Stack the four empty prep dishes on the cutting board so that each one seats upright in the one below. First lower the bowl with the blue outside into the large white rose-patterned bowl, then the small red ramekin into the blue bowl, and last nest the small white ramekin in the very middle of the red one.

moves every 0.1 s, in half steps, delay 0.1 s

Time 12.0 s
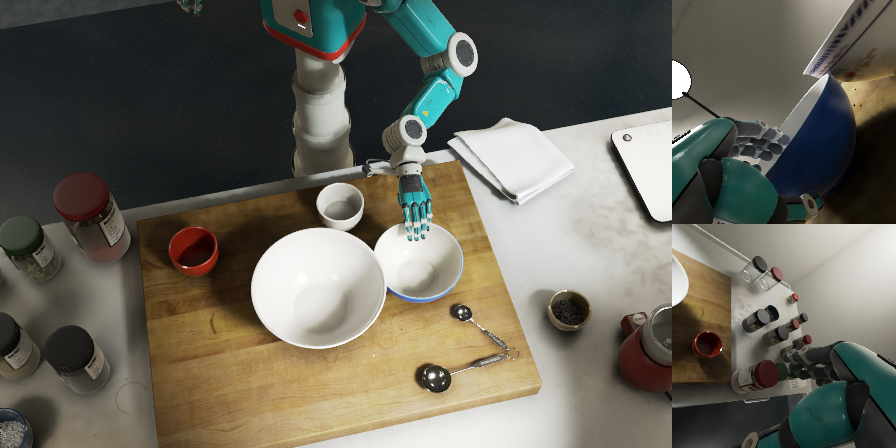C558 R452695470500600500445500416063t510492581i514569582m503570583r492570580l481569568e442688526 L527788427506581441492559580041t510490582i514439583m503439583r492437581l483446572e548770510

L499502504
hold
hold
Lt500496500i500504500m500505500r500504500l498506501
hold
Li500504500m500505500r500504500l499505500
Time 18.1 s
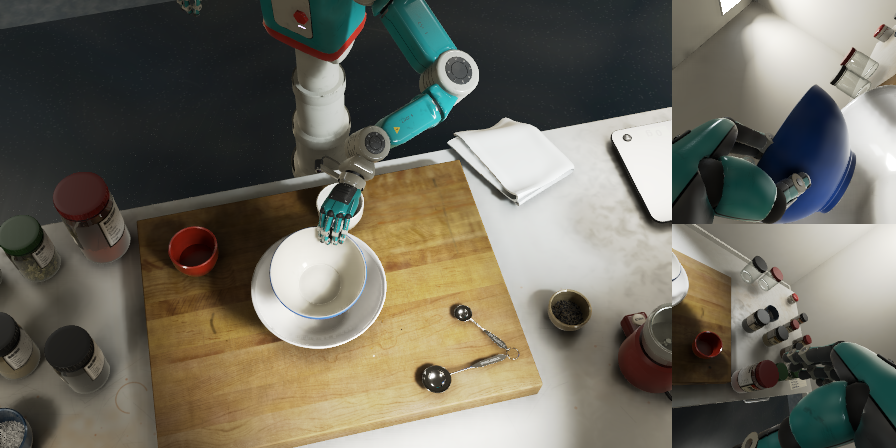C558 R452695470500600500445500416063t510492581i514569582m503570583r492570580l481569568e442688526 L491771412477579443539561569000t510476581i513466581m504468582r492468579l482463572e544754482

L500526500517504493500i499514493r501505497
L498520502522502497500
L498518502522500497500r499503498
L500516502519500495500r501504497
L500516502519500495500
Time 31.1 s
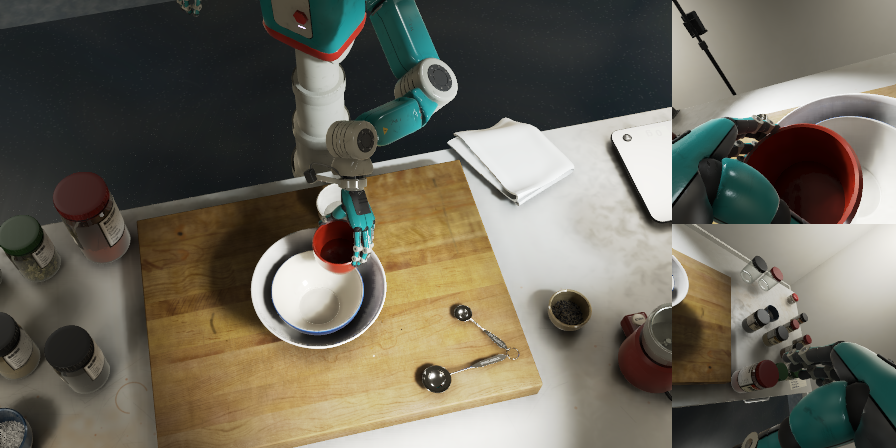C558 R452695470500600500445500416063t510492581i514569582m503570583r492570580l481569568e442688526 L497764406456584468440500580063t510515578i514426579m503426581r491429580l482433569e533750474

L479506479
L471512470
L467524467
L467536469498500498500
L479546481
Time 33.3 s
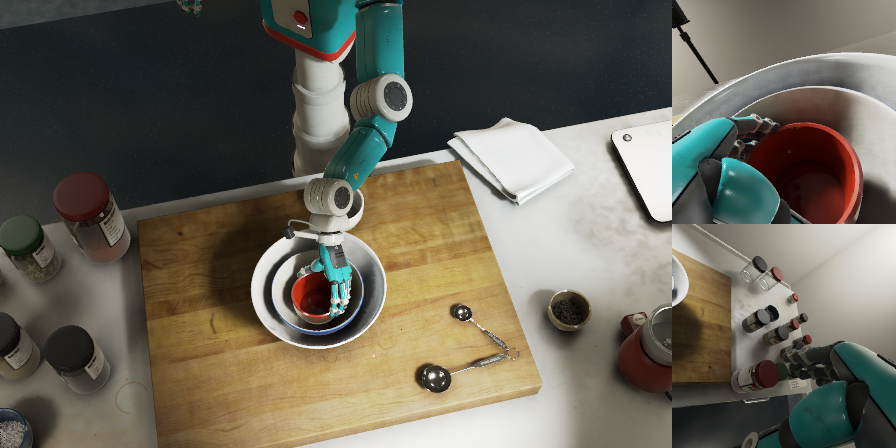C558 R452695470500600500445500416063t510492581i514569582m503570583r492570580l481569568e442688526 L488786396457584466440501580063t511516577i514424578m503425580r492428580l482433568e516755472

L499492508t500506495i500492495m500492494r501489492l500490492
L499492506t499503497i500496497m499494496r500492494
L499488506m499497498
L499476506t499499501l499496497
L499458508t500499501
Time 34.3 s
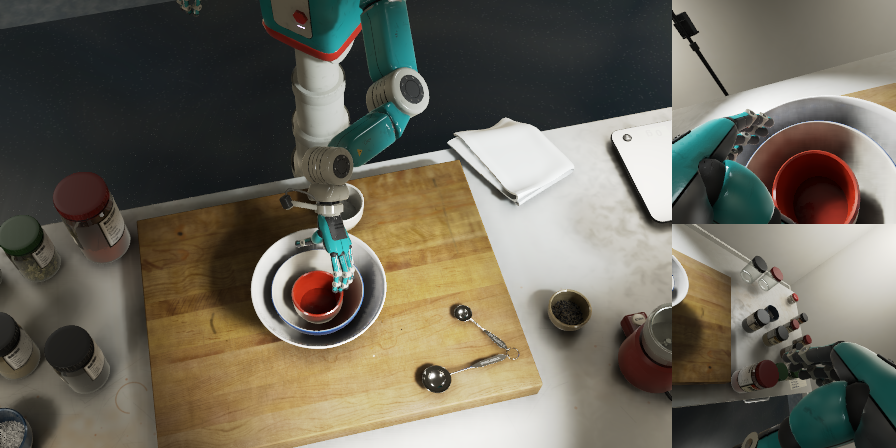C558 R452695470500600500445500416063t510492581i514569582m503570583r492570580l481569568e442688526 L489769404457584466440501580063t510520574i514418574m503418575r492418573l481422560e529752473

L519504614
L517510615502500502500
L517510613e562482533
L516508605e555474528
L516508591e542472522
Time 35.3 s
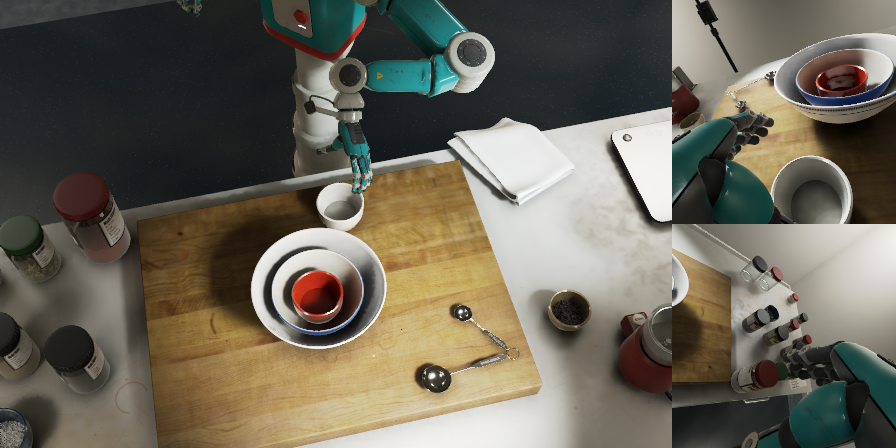C558 R452695470500600500445500416063t510492581i514569582m503570583r492570580l481569568e442688526 L496772446456584467440500580063t510520574i514418574m503418575r492418573l481421559e551747485

hold
hold
L500506500t500504495i500494496m500494495r500494496l499497496
L499518496
L497534494m500496496
L497548492t500501499l499497497
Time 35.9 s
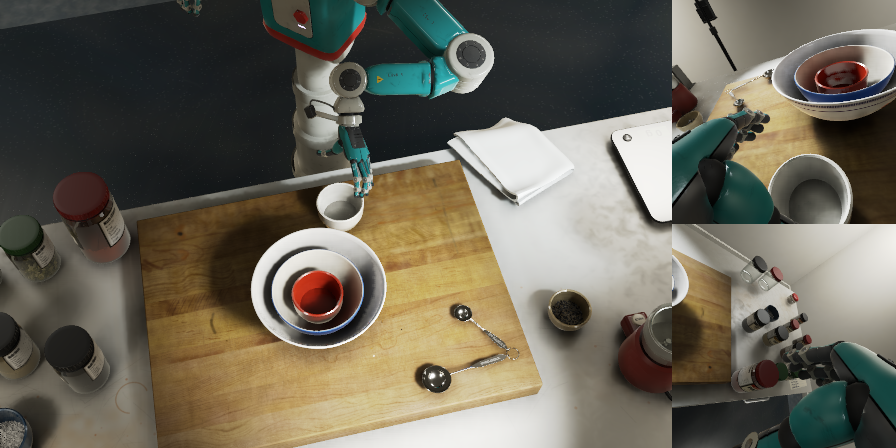C558 R452695470500600500445500416063t510492581i514569582m503570583r492570580l481569568e442688526 L496776445456583467440500580063t510524570i514413570m503412571r492412569l480419557e551749486

L499554496
L500550500l499498497
L498542502
L498532502
L501522504
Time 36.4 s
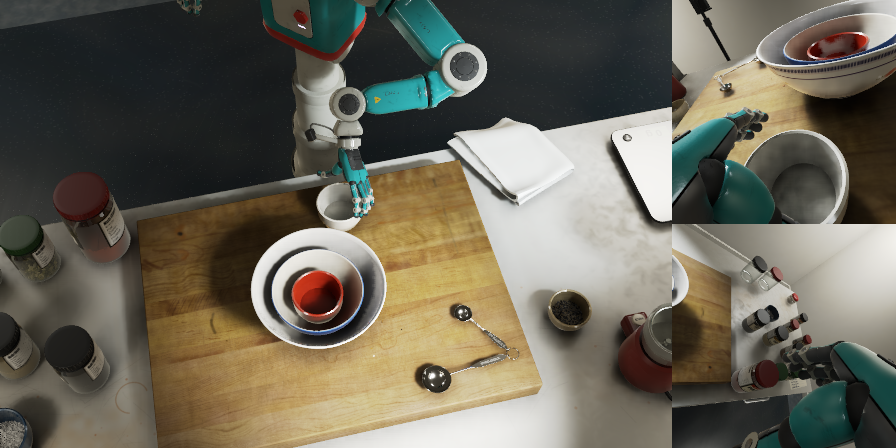C558 R452695470500600500445500416063t510492581i514569582m503570583r492570580l481569568e442688526 L495788443456584467440500580063t510524570i514412570m503412571r492412569l479417554e549755488

L501514504
hold
hold
hold
Lt500496504i499505504m500505504r500505504l501503504
hold
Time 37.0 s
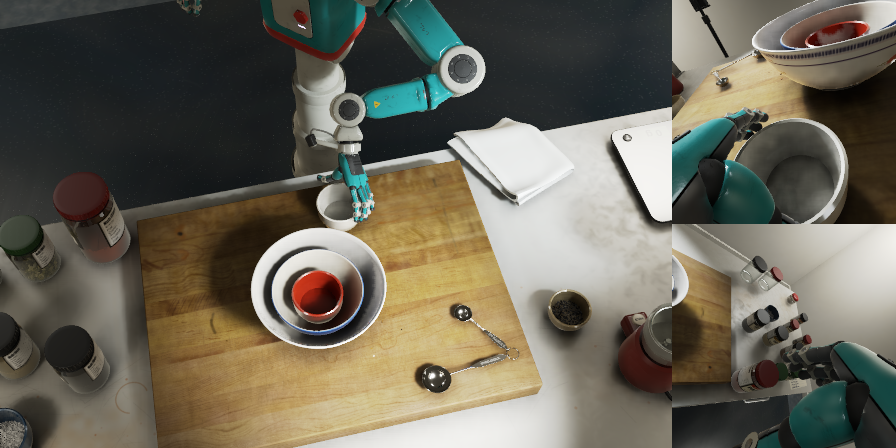C558 R452695470500600500445500416063t510492581i514569582m503570583r492570580l481569568e442688526 L495790444456583467440500580063t510524570i514413571m503413571r492413570l479417554e549756489

Li500505504m500504504r500506504l501503504
Lt500498502i500506504m500504504r500506504l501503503
Li500506504m500505503r500506504l501503504
Lt500499501i500501500m500506503r500505503l501504504
Lt500497502m500506504r500505503l500504504
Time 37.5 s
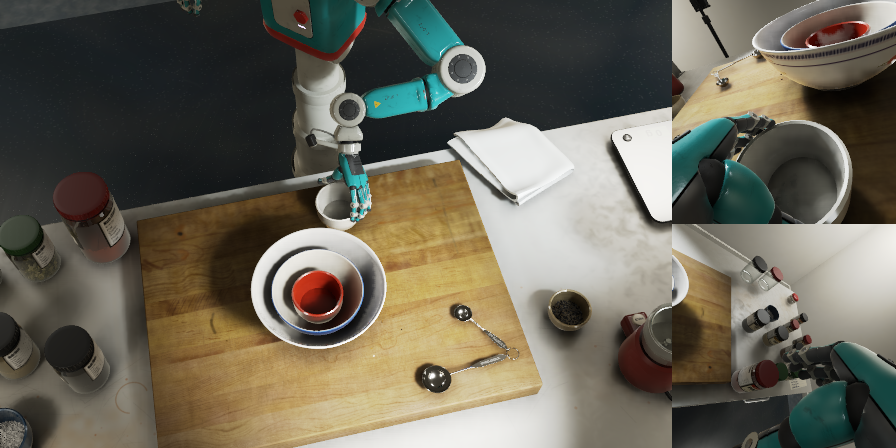C558 R452695470500600500445500416063t510492581i514569582m503570583r492570580l481569568e442688526 L495790444456583467440500580063t510520575i514420576m503420577r492422576l481422560e549756489

Lt500497502m500505503r500505503l500504504
Lt500496502m500499499r500505503l500504503
Lt500496502i500499500m500498498r500505502l500504503
Lt500496502r500501500l500507505
Lm500501501r500499499l500502501
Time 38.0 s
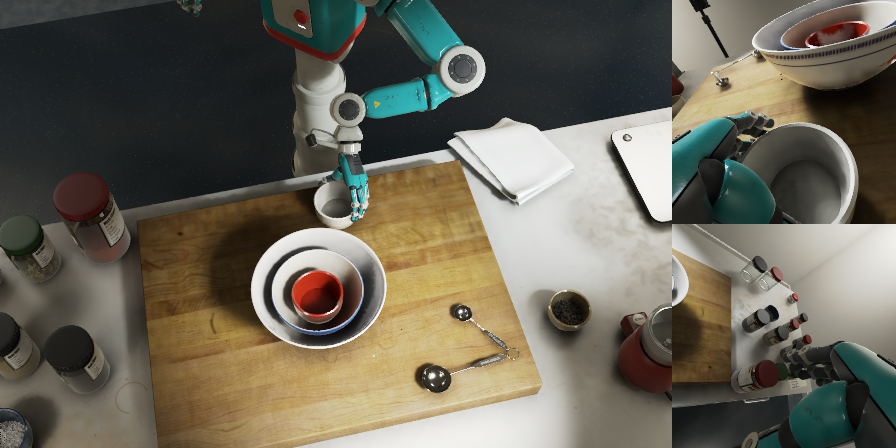C558 R452695470500600500445500416063t510492581i514569582m503570583r492570580l481569568e442688526 L495790444456584467440500580063t510515577i514418575m503421578r492427579l481429566e549756489

Lt500493503i500504502m500504502l500498498
Lt500485504i500507503m500506502r500501500
Lt500481505i500509504m500506502r500503501
Lm500507501r500504501
L500498502t500482503i499508503m500509502l500500499
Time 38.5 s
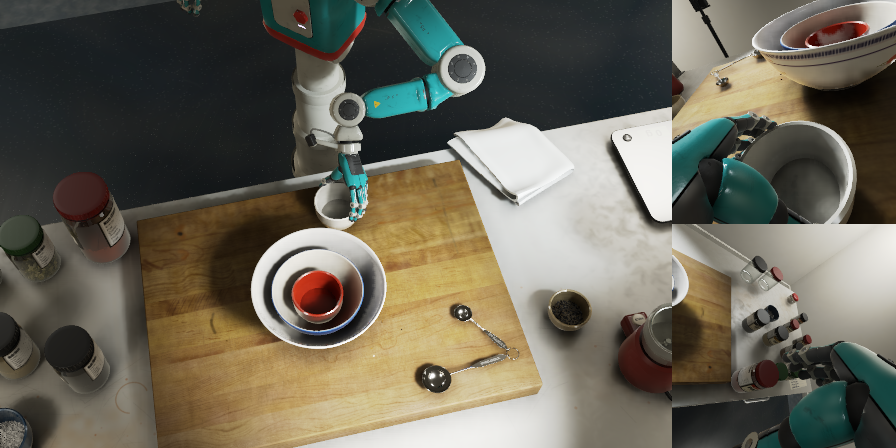C558 R452695470500600500445500416063t510492581i514569582m503570583r492570580l481569568e442688526 L495790444456583467440500580063t511511579i514422577m503423579r491425578l482429566e549756489

L500496502t499483503m500510502
L500490502
L499482504i500508503r501504501
L499468504
L499452504
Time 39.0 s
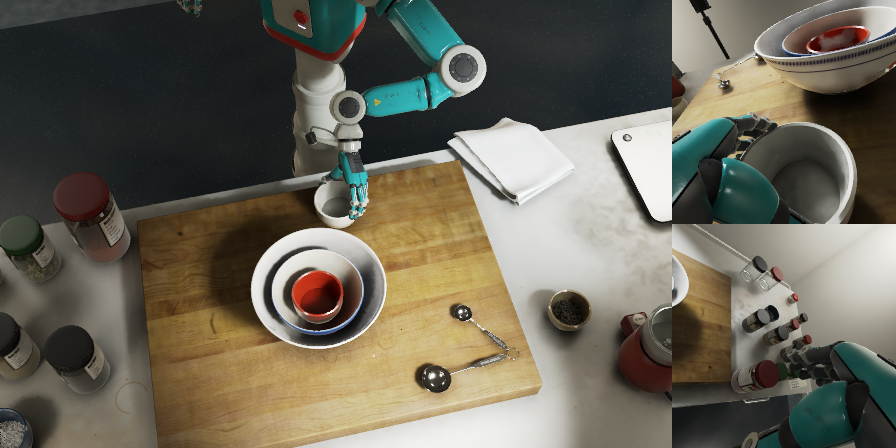C558 R452695470500600500445500416063t510492581i514569582m503570583r492570580l481569568e442688526 L495787444456584467440500580063t510511579i514423577m502424579r491426578l482430567e549754488

L500434502e504468483
L502416498e501462480
L503412479e493470479
L503422453e485484478
L503444429e474498476
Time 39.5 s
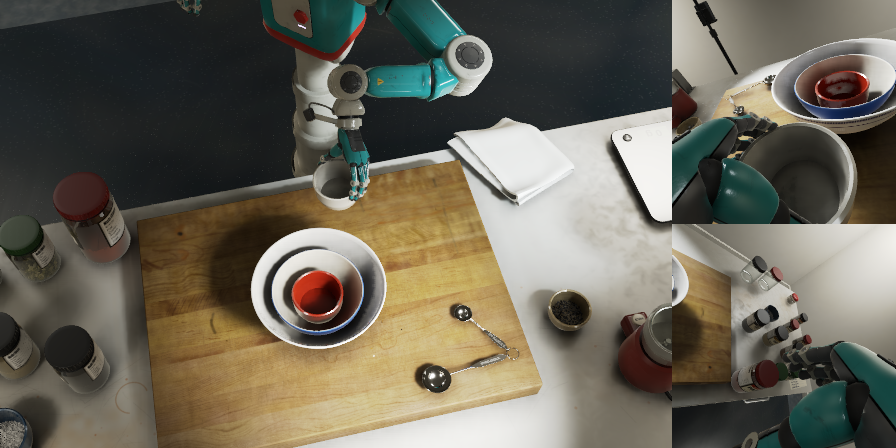C558 R452695470500600500445500416063t510492581i514569582m503570583r492570580l481569568e442688526 L496767438456584467440500580063t510511579i514423577m502424579r491426578l482430567e549747483

L505470414
L506490406
L506500406
L505502416t498483503i499506502m501509502
L506502430
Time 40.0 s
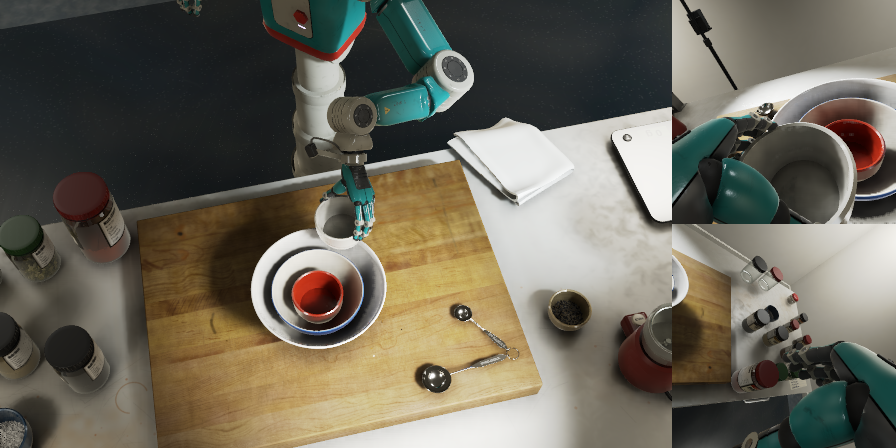C558 R452695470500600500445500416063t510492581i514569582m503570583r492570580l481569568e442688526 L497764413456584468440499580063t510511579i514423577m502423579r491426578l482430566e538750476

L505502451
L501500469
L502500484
hold
hold
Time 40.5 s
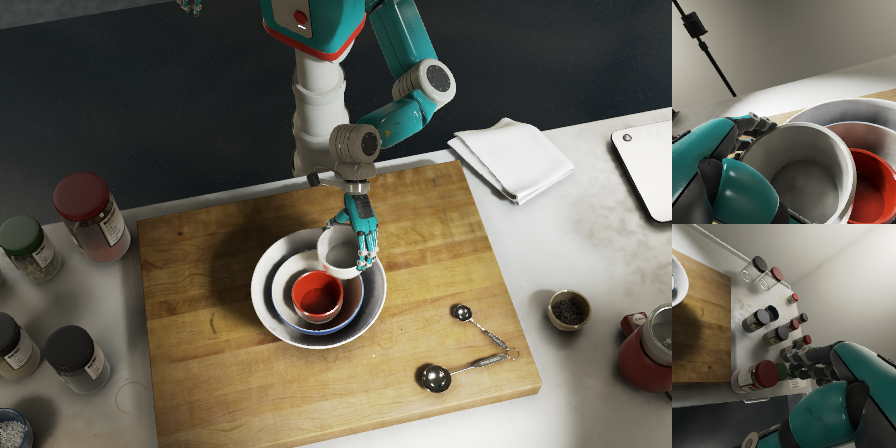C558 R452695470500600500445500416063t510492581i514569582m503570583r492570580l481569568e442688526 L498764405456584467440500580063t509511579i514423577m503423579r491426578l482430566e533750474

hold
L494498501
L485500494t499484503i500507503r502505502
L474502486498500500500
L465506481496500503500
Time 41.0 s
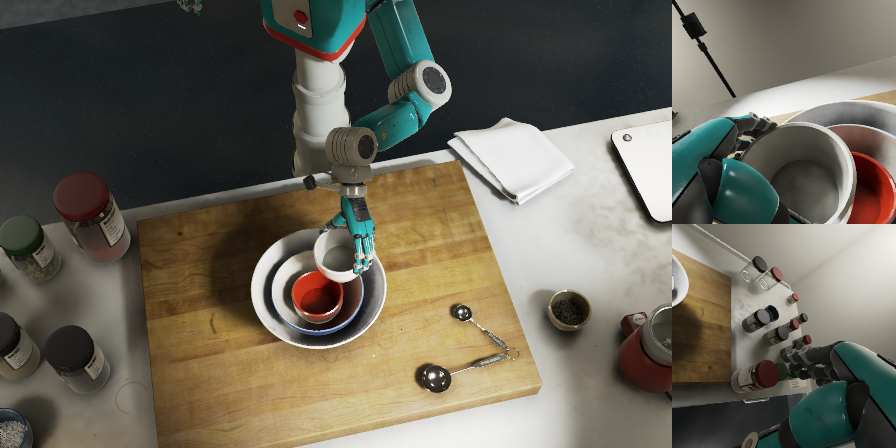C558 R452695470500600500445500416063t510492581i514569582m503570583r492570580l481569568e442688526 L495765402456583467440500580063t509511579i514423577m503423579r492426578l482430566e529750472

L462512479496500503500t500484503m500509502r501506502
L465518481496500501500
L474524488496500501500
L483526494
L492524499
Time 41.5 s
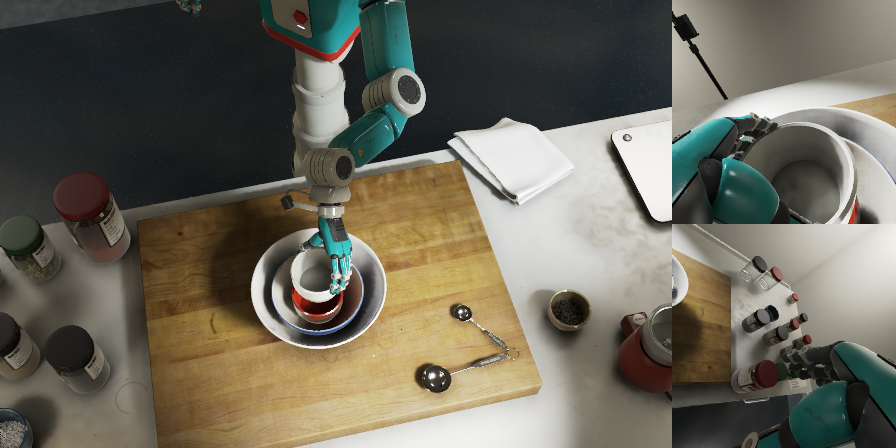C558 R452695470500600500445500416063t510492581i514569582m503570583r492570580l481569568e442688526 L487770397455582465440502580063t510511579i514423577m503423579r492426578l482430566e520751471

L498520502
L501516504
L501514506
L499510506
L499508506
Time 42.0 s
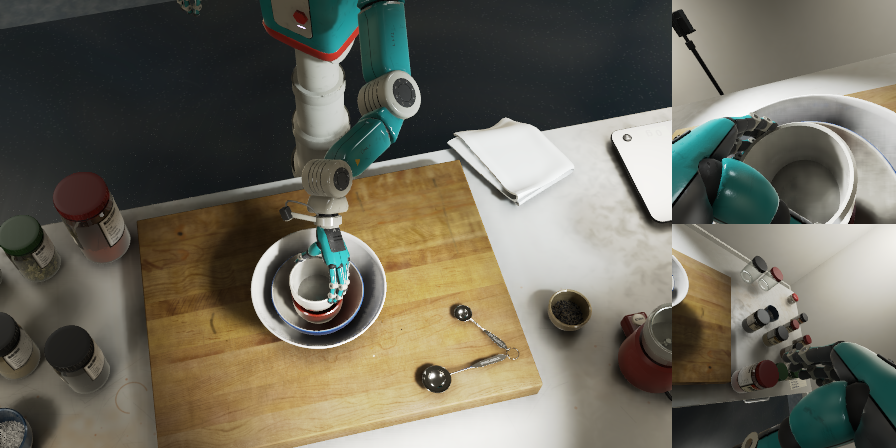C558 R452695470500600500445500416063t510492581i514569582m503570583r492570580l481569568e442688526 L487775397455582464440502580063t510511579i514423577m503423579r492426578l482430566e518753471

L501506506
L501506504t499484503i499506502r501507502
L501506504
L499504506
L499504506
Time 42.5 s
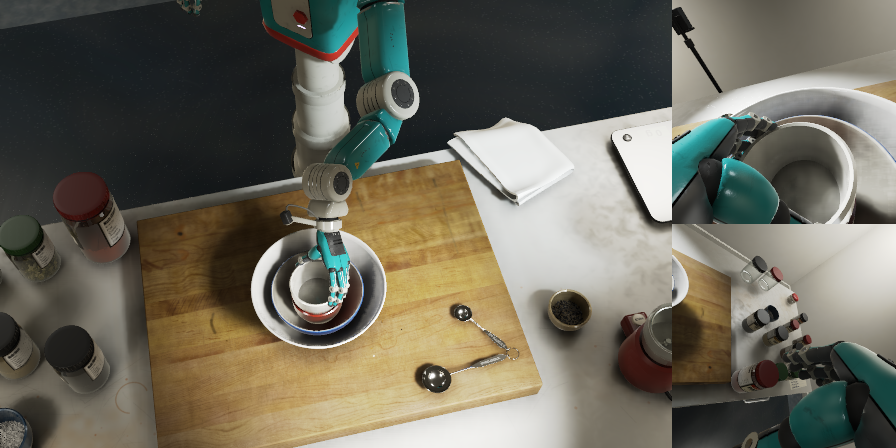C558 R452695470500600500445500416063t510492581i514569582m503570583r492570580l481569568e442688526 L487778396455582464440502580063t510511579i514423577m503423579r492426578l482430566e518753471

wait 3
Lt498489503i499505502m500507502r501505502
Lt499496501i500502501m500502501r500502501
L499498506t500501499i500499499m500499499r500499499
L497496507t499503499i500497498m500497498r500497498l500497498
Lt500505497i500495496m500495496r500495497l501497498
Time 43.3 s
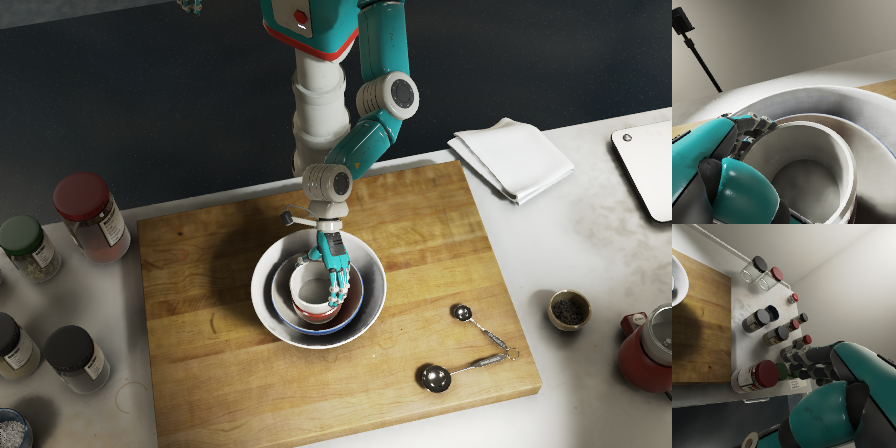C558 R452695470500600500445500416063t510492581i514569582m503570583r492570580l481569568e442688526 L487778397455582464440502580063t511512579i514422576m503422579r491425578l482430566e518753471

L499494508t500510494i500492495m500494495r500491494l499491492
L499492508t499507495i500495497
L499488508t499504496i500500501m500498498r500496497l499495495
L499476506i500502502l499497497
L501462506i500502501
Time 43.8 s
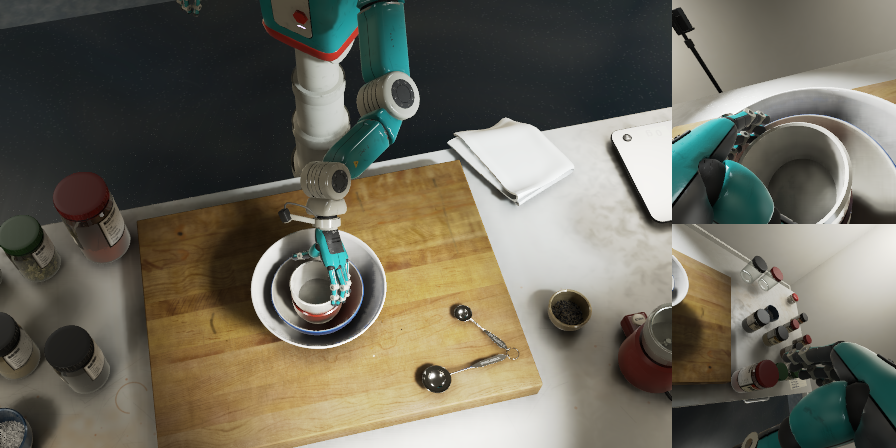C558 R452695470500600500445500416063t510492581i514569582m503570583r492570580l481569568e442688526 L486776397455582464440502580063t510521573i514416573m503416574r491416572l481422560e518753471

L501442508
L502426516498500500500e513474490
L509428545494500501500
L515444575492500501500
L520462594488500504500
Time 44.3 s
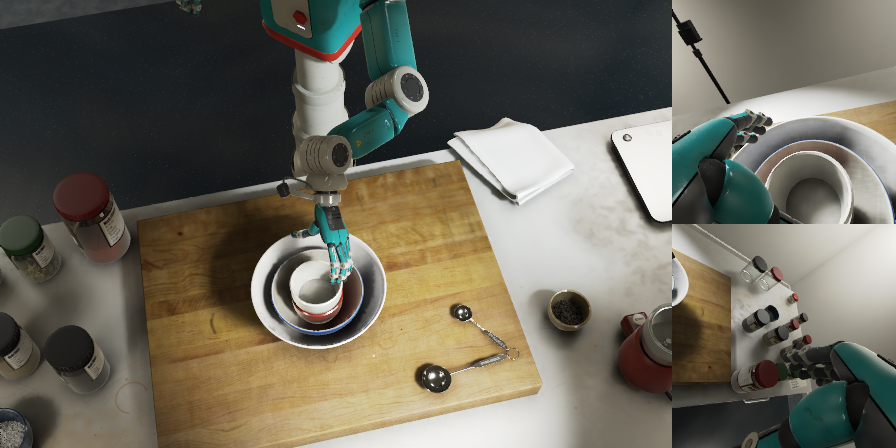C558 R452695470500600500445500416063t510492581i514569582m503570583r492570580l481569568e442688526 L488760403454581462440504580063t510521572i514417573m503416574r491416572l480420558e527750472

L522476602488500504500
L519484596490502501500
L514488581490502501500
L509492559492500501500
L506496538
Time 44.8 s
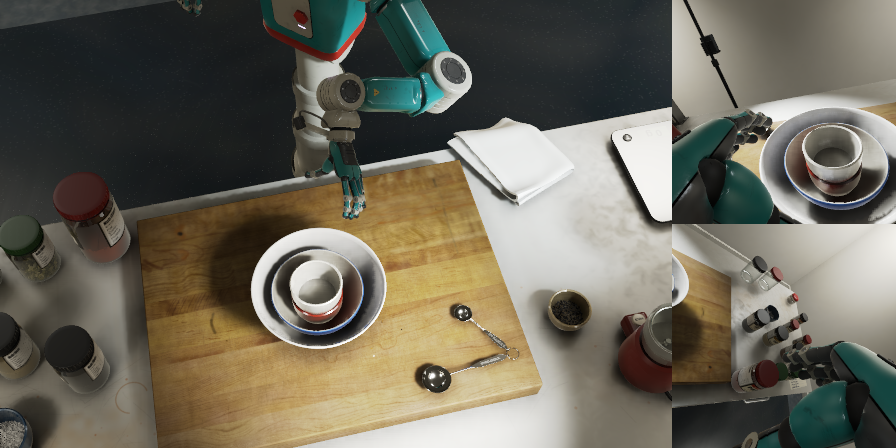C558 R452695470500600500445500416063t510492581i514569582m503570583r492570580l481569568e442688526 L492755424453576455441510580063t510521572i514417573m503416574r491416572l480420558e541750478

L503498520
hold
hold
hold
hold
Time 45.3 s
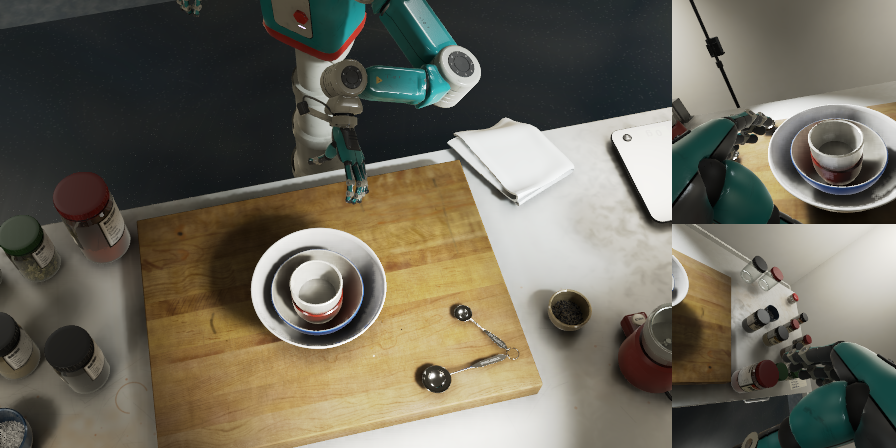C558 R452695470500600500445500416063t510492581i514569582m503570583r492570580l481569568e442688526 L493755429453575454440511579063t510521572i514417573m503416574r491416572l480420558e544749480

hold
hold
hold
hold
hold
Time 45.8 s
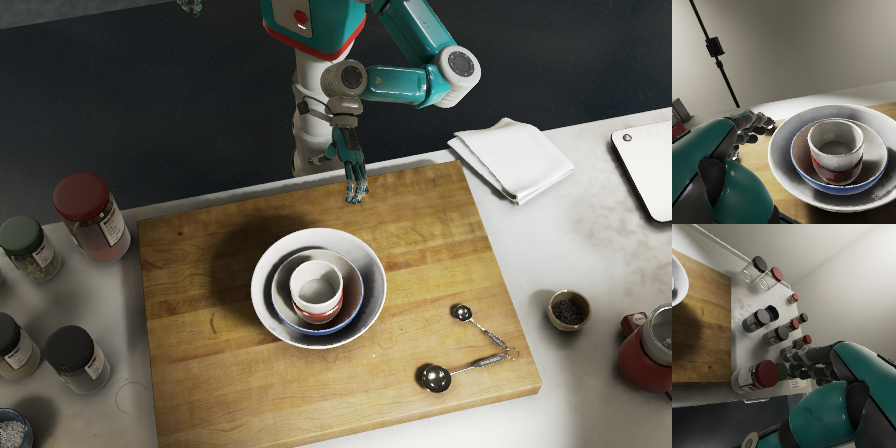C558 R452695470500600500445500416063t510492581i514569582m503570583r492570580l481569568e442688526 L493755429453575454440511579063t510521572i514417573m503416574r491416572l480420558e544749480

done
